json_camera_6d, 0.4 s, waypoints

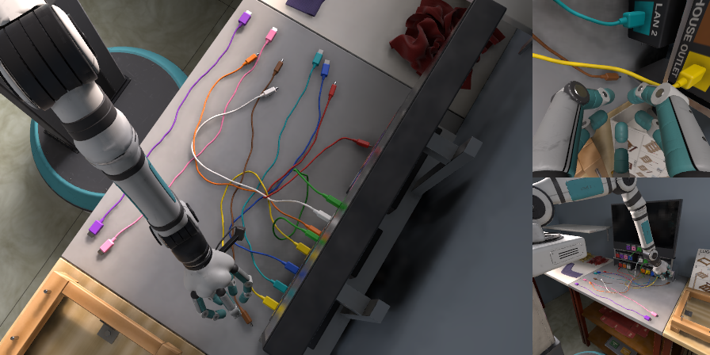R -75 256 1150, 35 69 63, -14 71 -69, 37, tips 0 -27 146, 25 -8 146, 15 21 146, -15 22 147, -25 -8 147. Base. Camera 1274, 1 -22 -98
{"arm": {"position": [-0.075, 0.256, 1.150], "rotation": [0.927, -0.157, -0.341, -0.136, 0.707, -0.694], "gripper": 0.037, "thumb": [0.000, -0.027, 0.146], "index": [0.025, -0.008, 0.146], "middle": [0.015, 0.021, 0.146], "ring": [-0.015, 0.022, 0.147], "little": [-0.025, -0.008, 0.147]}, "base": [0.000, 0.000, 0.000]}

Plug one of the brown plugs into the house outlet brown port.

{"arm": {"position": [-0.070, 0.261, 1.158], "rotation": [0.933, -0.144, -0.329, -0.127, 0.725, -0.677], "gripper": 0.037, "thumb": [0.000, -0.027, 0.146], "index": [0.025, -0.009, 0.146], "middle": [0.015, 0.021, 0.146], "ring": [-0.015, 0.022, 0.147], "little": [-0.025, -0.009, 0.147]}, "base": [0.000, 0.000, 0.000]}
